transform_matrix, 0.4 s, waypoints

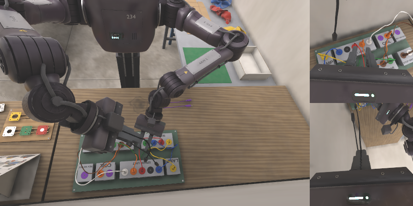R 644 34 1320, 12 69 -71, -98 18 1, 2. L 601 62 1067, 64 -31 -70, -43 -90 0, 20. Base. Camera 769 37 1722, -49 12 -87, 9 99 9
right matrix: -0.135 -0.983 0.124 0.644 -0.697 0.183 0.693 0.034 -0.704 0.007 -0.710 1.320; gripper: 0.002
left matrix: 0.635 -0.435 0.638 0.601 -0.303 -0.900 -0.312 0.062 0.710 0.005 -0.704 1.067; gripper: 0.020
base: 0.000 0.000 0.000

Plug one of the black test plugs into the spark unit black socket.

right matrix: -0.133 -0.983 0.130 0.661 -0.695 0.186 0.694 0.050 -0.707 0.002 -0.708 1.321; gripper: 0.000
left matrix: 0.635 -0.435 0.638 0.601 -0.304 -0.900 -0.311 0.062 0.710 0.003 -0.704 1.067
